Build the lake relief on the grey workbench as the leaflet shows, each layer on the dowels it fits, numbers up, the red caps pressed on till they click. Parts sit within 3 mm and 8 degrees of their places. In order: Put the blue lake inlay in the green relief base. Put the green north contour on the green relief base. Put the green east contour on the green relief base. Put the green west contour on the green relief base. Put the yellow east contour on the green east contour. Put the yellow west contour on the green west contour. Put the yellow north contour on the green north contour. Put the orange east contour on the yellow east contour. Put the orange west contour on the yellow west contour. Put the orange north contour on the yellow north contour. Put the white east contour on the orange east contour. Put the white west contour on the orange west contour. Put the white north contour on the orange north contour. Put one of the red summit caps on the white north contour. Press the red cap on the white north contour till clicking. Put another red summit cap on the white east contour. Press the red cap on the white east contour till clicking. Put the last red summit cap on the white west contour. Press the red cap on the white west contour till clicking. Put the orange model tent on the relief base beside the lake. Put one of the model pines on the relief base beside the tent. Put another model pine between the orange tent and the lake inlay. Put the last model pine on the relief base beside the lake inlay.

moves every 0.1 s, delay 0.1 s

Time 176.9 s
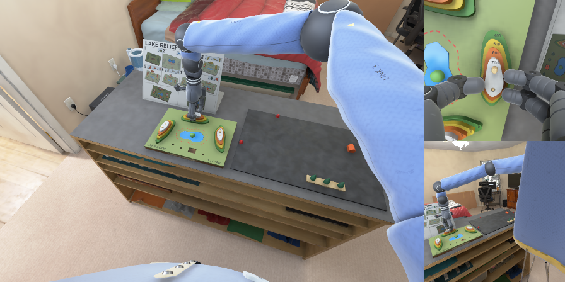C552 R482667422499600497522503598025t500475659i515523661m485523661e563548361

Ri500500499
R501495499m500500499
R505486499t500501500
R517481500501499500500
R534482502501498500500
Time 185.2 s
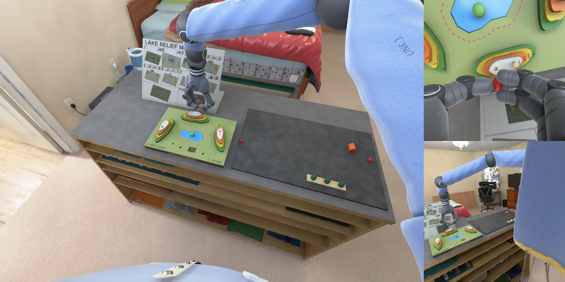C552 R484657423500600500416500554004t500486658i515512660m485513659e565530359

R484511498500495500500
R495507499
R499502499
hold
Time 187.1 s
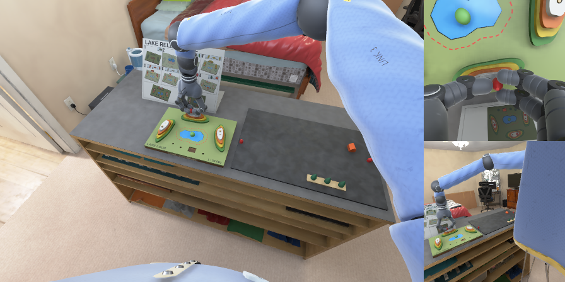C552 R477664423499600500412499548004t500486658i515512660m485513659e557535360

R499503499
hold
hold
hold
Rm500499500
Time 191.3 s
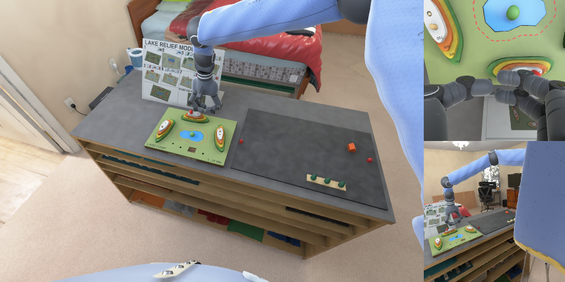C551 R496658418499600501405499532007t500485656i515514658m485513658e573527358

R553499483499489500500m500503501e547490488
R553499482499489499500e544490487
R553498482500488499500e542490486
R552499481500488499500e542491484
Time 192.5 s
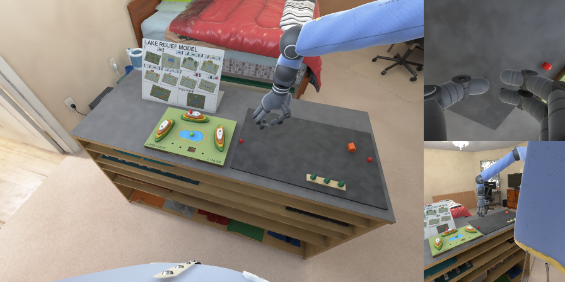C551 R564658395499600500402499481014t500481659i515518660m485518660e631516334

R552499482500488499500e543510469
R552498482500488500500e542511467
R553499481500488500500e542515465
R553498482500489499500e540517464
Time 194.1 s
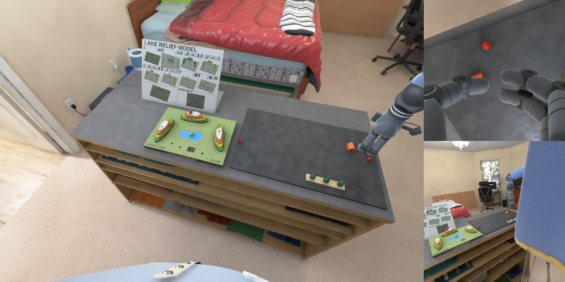C551 R654661365499600500437499422014t500481659i515518660m485518660e684531272

R525519491500492499500e507521488
R510516496e503517497
R501509499500499499500e500509503
hold
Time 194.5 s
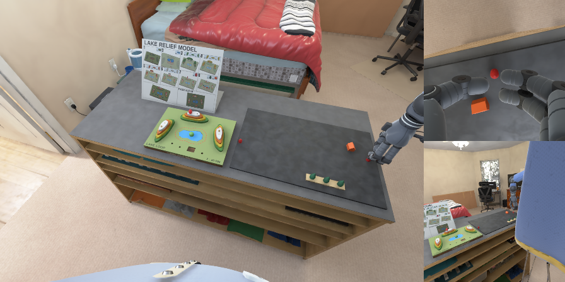C551 R663668362499600500444499417014t500481659i515518660m485518660e687537266

hold
hold
hold
hold
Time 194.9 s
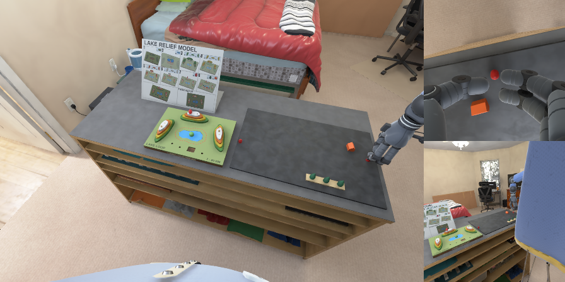C551 R663668362500600500445500417014t500481659i515518660m485518660e687538267

R498498499
hold
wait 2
R499504501
R499511502501500500500
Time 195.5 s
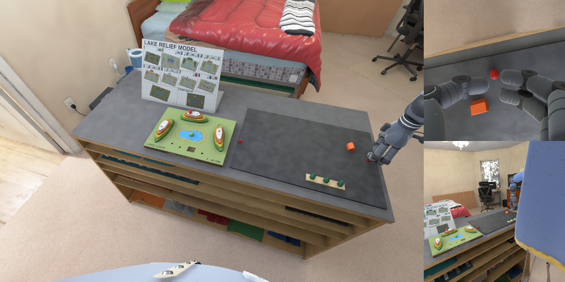C551 R663668362500600500445500417014t500481659i515518660m485518660e687538267

R500517502
R500518501
R499514501
R499509500
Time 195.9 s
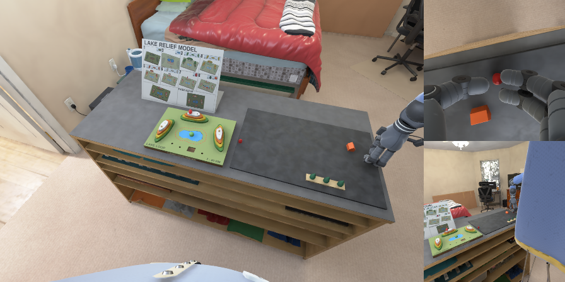C551 R663675363500600500445500417014t500481659i515518660m485518660e686541269

hold
R498499499
hold
hold
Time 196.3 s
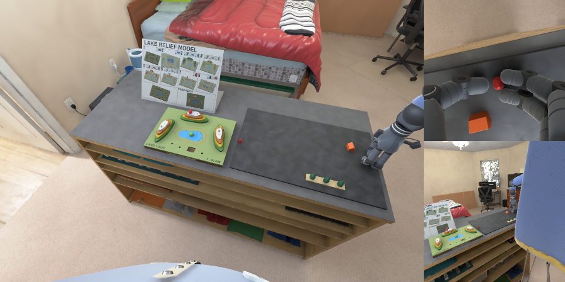C551 R663678364500600500445500417014t500481659i515518660m485518660e686542269

Rt500505500i500496500m500496500
Rt500506500i500495500m500495500
hold
Rt500504500i500495500m500495500
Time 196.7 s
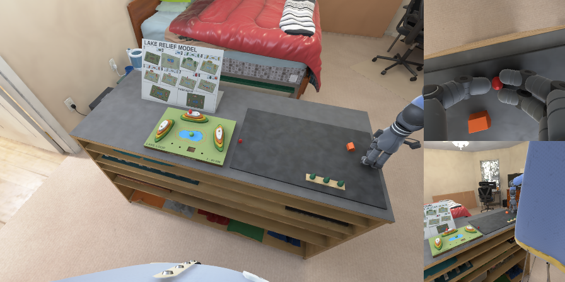C551 R663678364500600500445500417010t500483659i515516660m485516660e686542269

Rt500499500i500500501m500495500
Rt500500499i500500499m500500499
Rt500502498i500498499m500500499
Rt500502498i500499499m500501499
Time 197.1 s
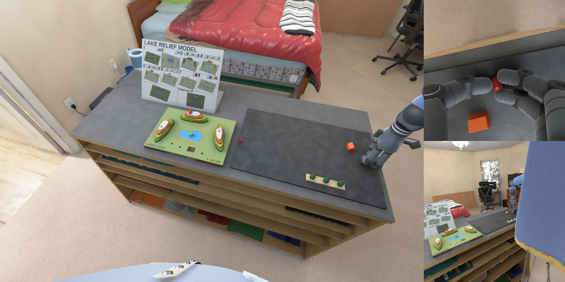C551 R663678364500600500445500417005t500485659i515513661m485512660e686542269

Rt500502499i500498500m500499500
hold
hold
Ri500498499
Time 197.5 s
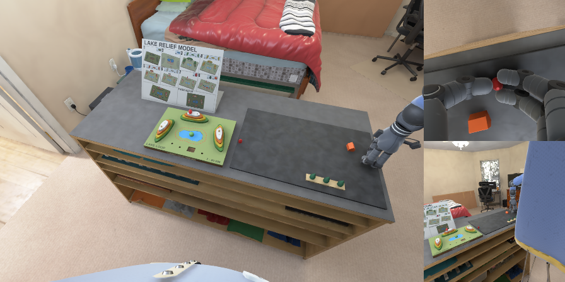C551 R663678364500600500445500417004t500486658i515513660m485513660e686542269

hold
Rm500498499
hold
R499497499
R499491499
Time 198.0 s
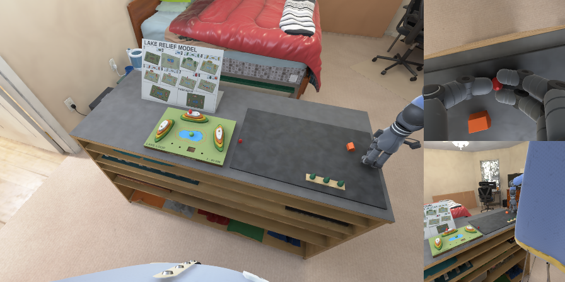C551 R663678364500600500445500417004t500486658i515513660m485512660e686542269

R498482500
R492468501e499487499
R483458502t500502499
R469458505i500498499
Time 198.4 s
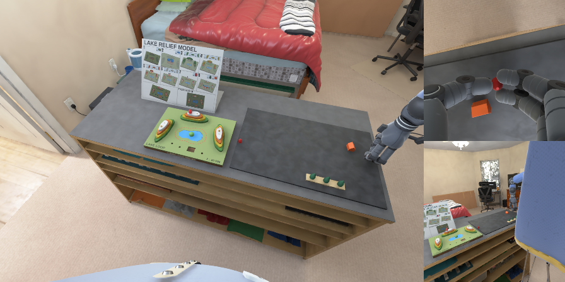C551 R661668364500600501445501417004t500486658i515513660m485512660e686539268

R458465506499499500500
R450476509e489489525
R446486511e487492530
R443493511e485494533
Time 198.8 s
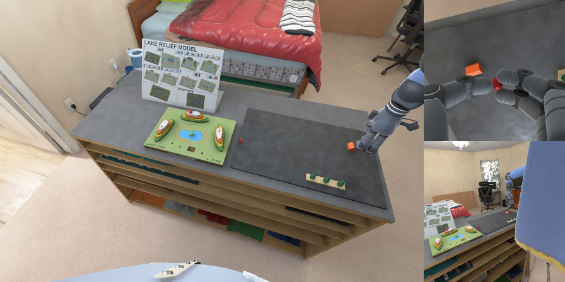C551 R644656368500600501445501416003t500486658i515512660m485512660e684533273

R443496509e484497533
R444497509e483499533
R443498509500499500500e480500536
R443499510e478500537
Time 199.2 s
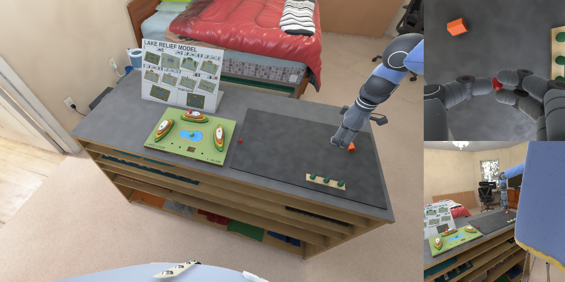C551 R621655372500600501445501416003t500486658i515512660m485512660e677530287

R443499510e476499537
R444499510
R443498510
R443499510
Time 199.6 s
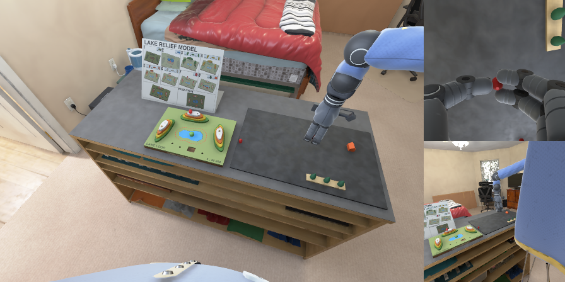C551 R597655377501600500446501416003t500486658i515512660m485512660e667529303

R443499510e468501537
R444498510e466500536
R443498510500499501500e466502534
R443499509e466504532
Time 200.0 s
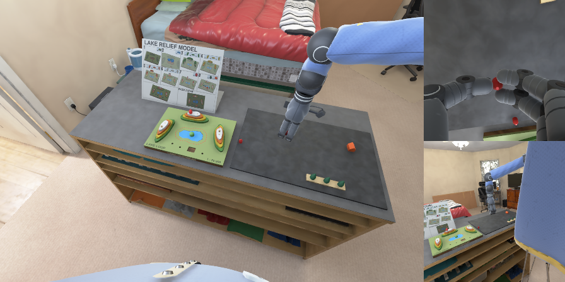C551 R574655382501600500446501416003t500486658i515512660m485512660e654529319

R444499510e463504532
R444498510500500500500e462505531
R444498510e460506530
R443499510e457504529
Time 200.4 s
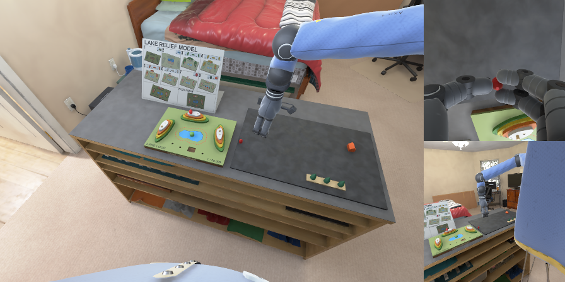C551 R550655387500600500447500415003t500486658i515512660m485512660e637530333

R444500510
R443500510e456504525
R444501510501499501500e449490523
R446503510e448490521
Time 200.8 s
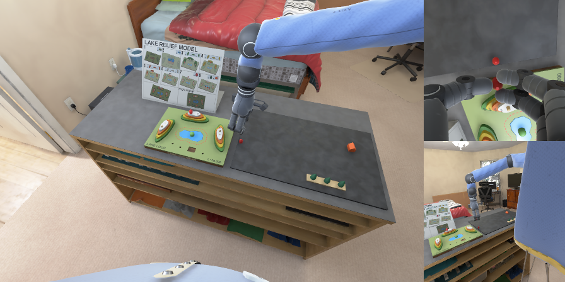C551 R527656391500600500447500415003t500486658i515512660m485512660e618531345

R451506509e455502518
R466510505
R483511502t500502500i500497498m500498499
R495507500500500500500
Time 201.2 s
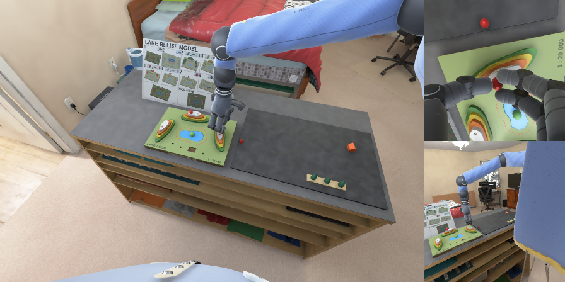C551 R511659395500600500447500415003t500486658i515512660m485512660e601529352

hold
hold
hold
R498500498506500499500t500503498i500498500
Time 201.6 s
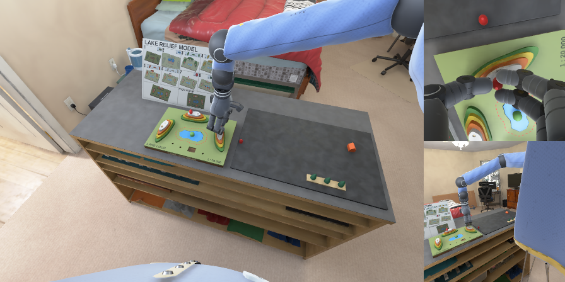C551 R510661395500600500447500415003t500486659i515512659m485512660e599531353

R497501497511500498500
R498501497508500498500
R499502498
R499503499
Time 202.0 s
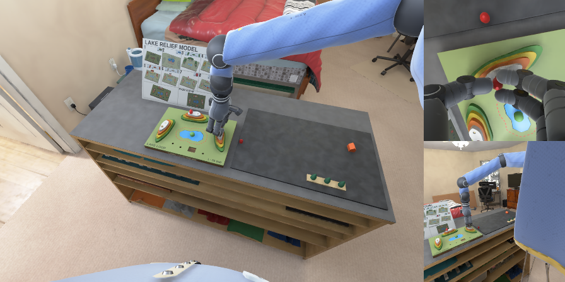C551 R509661395502600510447509415003t500487659i515512660m485512660e599530353

R499503499
R499502499
R499503499
R499503499
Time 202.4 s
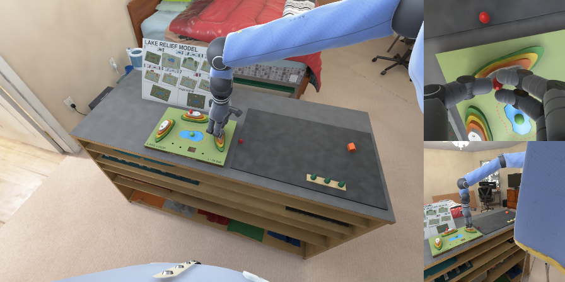C551 R509663395502600510447509415003t500487658i515512660m485512660e599531353

R499503499
hold
hold
hold
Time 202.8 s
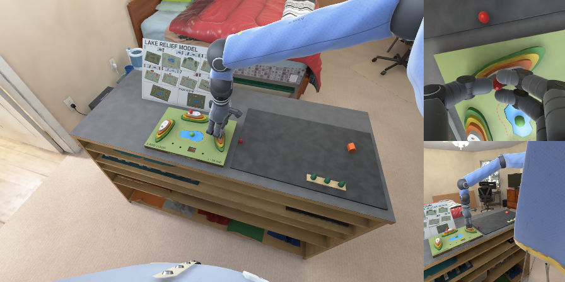C551 R509664395502600510447509415002t500487658i515512660m485512659e599532353

hold
Rt500500499i500501499m500501500
Rt500495500i500505500m500506500
Rt500492501i500508501m500508501
Rt500492501i500508501m500508501
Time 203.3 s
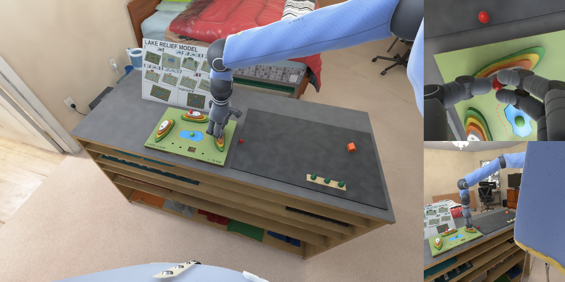C551 R509664395502600510447509415008t500484658i515514660m485514659e599532353

hold
Rt500498500m500502500
hold
hold
R499494499
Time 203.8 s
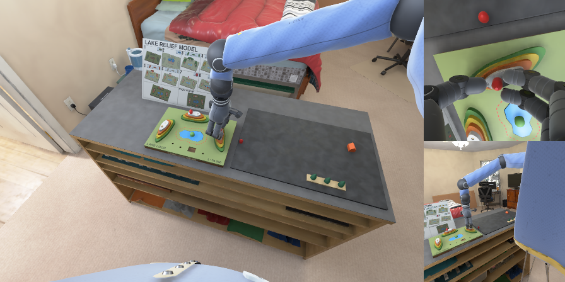C551 R509664395502600510447509415021t500477659i515521660m485520660e599532353

R498489499
R497486497
R496488494
R493492489e496494500
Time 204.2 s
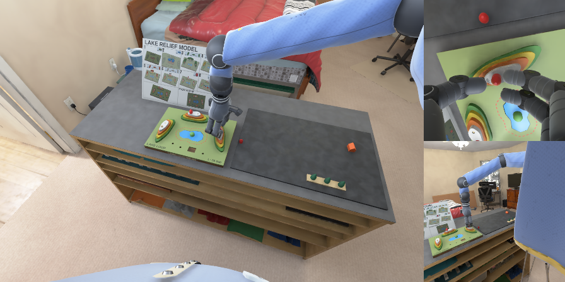C551 R509661394502599510448510415021t500477659i515521660m485520660e599530353

R490496485
R492501488
R496505495
R498507499
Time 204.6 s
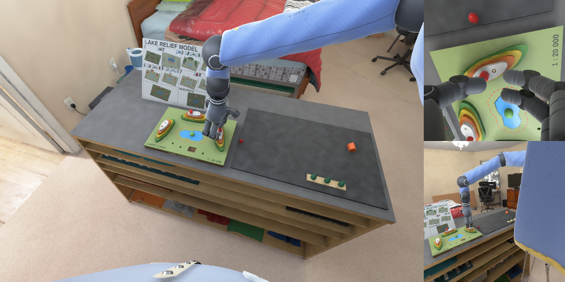C551 R506660390502599510447510416021t500477659i515521660m485520660e597528353

R499507499
R499509499t500500501
R499510498t500500502
R498510498
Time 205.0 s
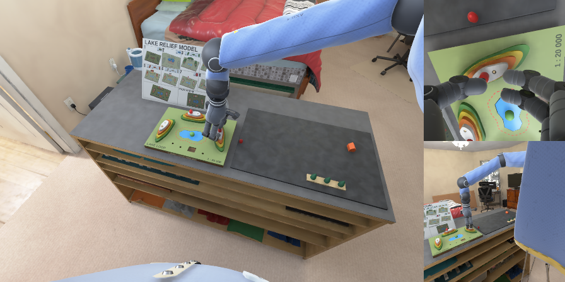C551 R506661390503599511447510416020t500478656i515521660m485520660e597530354

Rt500499505
R498509497499499500500
Rt500499506
hold
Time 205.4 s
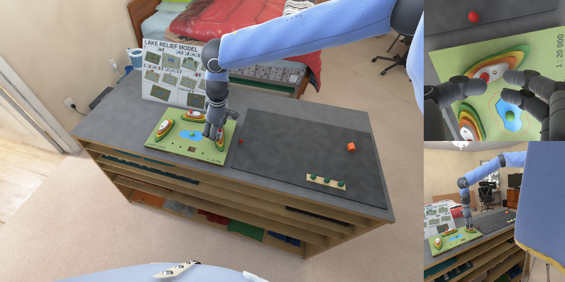C551 R506661391503599511448511415019t500479655i515521660m485520660e596530354

Rt500499507
R498508497t500500506i500497500m500498500
R498501497t500501504
R502494497t500498502i500499499
R518491498497497501500t500503499i500496498m500495498
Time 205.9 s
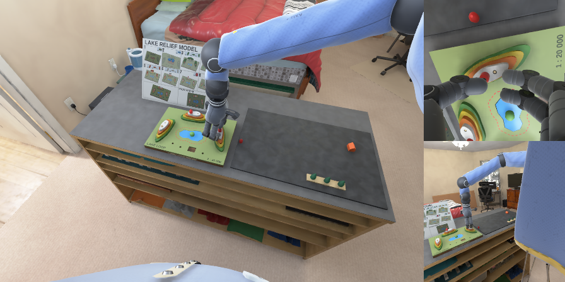C551 R506661391503599511448511415018t500479658i515519660m485519660e596529354

R536490498496493501500t500508496i500492497m500492497
R548494498495490501500t500508496m500493497e543494483
R548502498495489501500t500499502i500502502m500503502e538498484
R540513500495490501500i500505502e530507488
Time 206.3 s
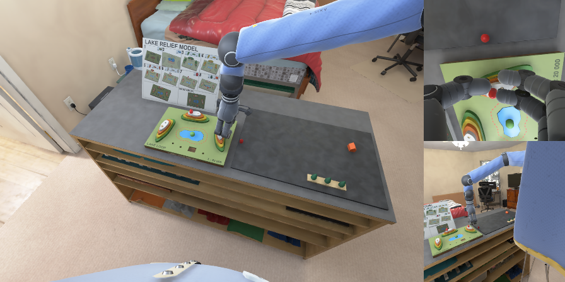C551 R519658389501600507456506411005t500485655i515513658m485513658e609527348

R529522500496491500500m500505502e518514494
R516522500497494500500e509513498
R504516500499497500500i500501500m500501500
R500507499
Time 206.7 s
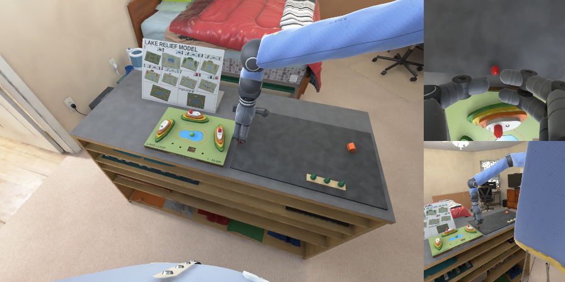C551 R532665389500600501467501406014t500481659i515517660m485517660e617530345

hold
R499498499
hold
R499500500
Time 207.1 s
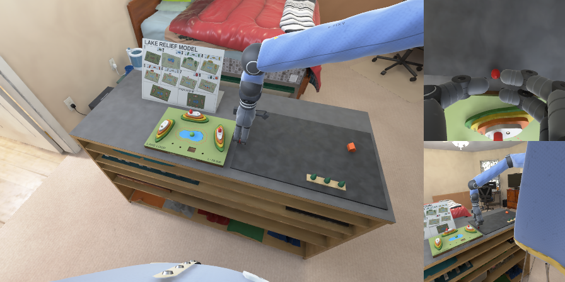C551 R533668389500600501468500405015t500481659i515518660m485518660e618531345

R499506500
R499512501499499499500
R499517501
R499518501
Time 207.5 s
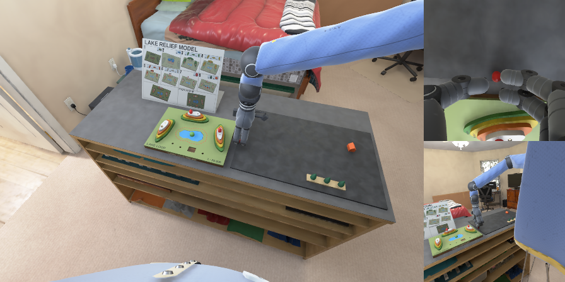C551 R533671389500600500468500405015t500481659i515518660m485518660e617533346

R500515500
R500509500
R499504499
hold
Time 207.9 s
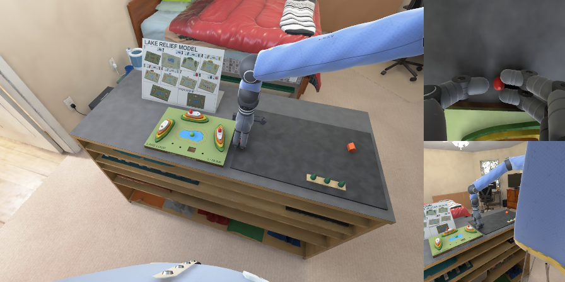C551 R533678390501600499469500405015t500481659i515518660m485518660e616538347

hold
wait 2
Rt500506500i500495500m500495500
hold
Ri500495500m500495500
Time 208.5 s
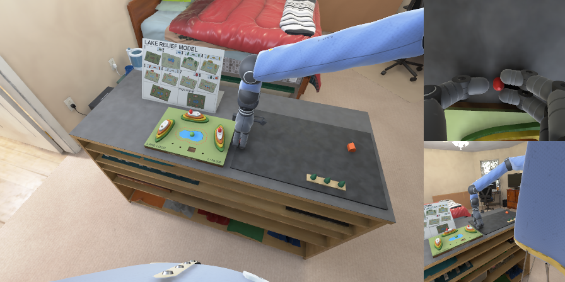C551 R533678390501600500469500405013t500482659i515517660m485517660e616538347

Rt500504500i500495500m500495500
Rt500498500i500499500m500495500
Rt500500499i500499499m500499499
Rt500502498i500499498m500499498
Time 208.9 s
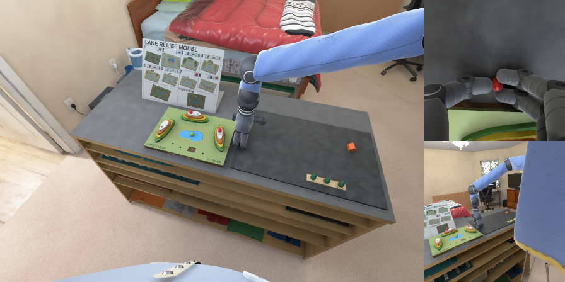C551 R533678390501600500469500405004t500486659i515512661m485512661e616538347

Ri500499499m500501499
Rm500499500
hold
hold
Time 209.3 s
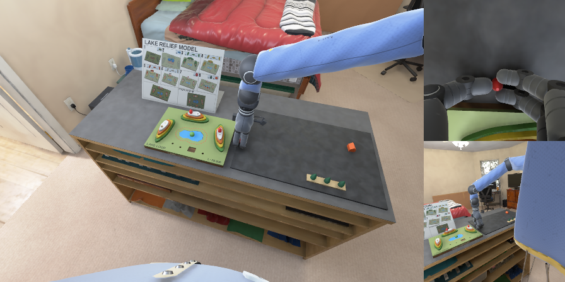C551 R533678390501600500469500405004t500486658i515512660m485513660e616538347

Rm500498499
hold
Ri500498500
hold
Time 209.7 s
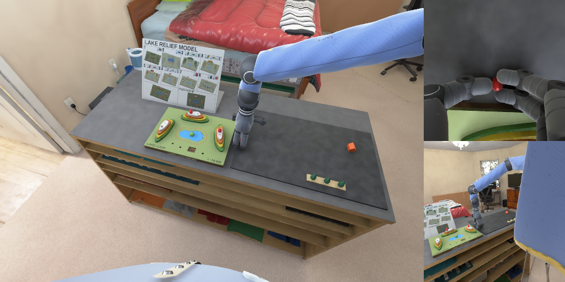C551 R533678390501600500469500405004t500486658i515512660m485512660e616538347

R499494499
R498487499500501500500
R494475500500504500500
R487462501500509500500i500498499e497481499
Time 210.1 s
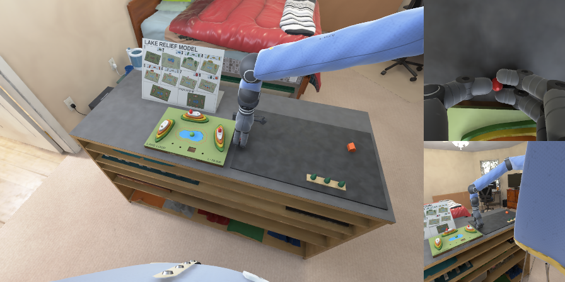C551 R533676390500600500468500405004t500486658i515512660m485512660e616537347

R476457503500513500500m500498499e486477503
R462462504500514500500e474485509
R451472505500515499500e464494514
R445483506499515499500e456501517
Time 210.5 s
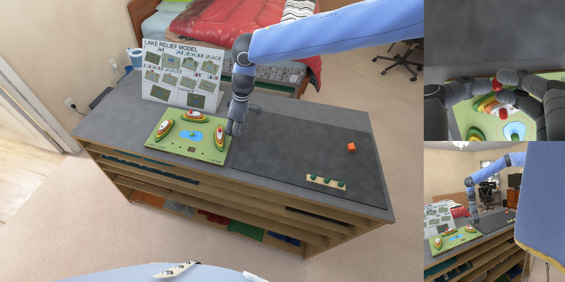C551 R523660391500600500453500412004t500486658i515512660m485512660e611528348

R443491507500515500500e453506517
R442495507500515500500e452510516
R442498506500515500500e451508514
R441499506500515500500e445496511
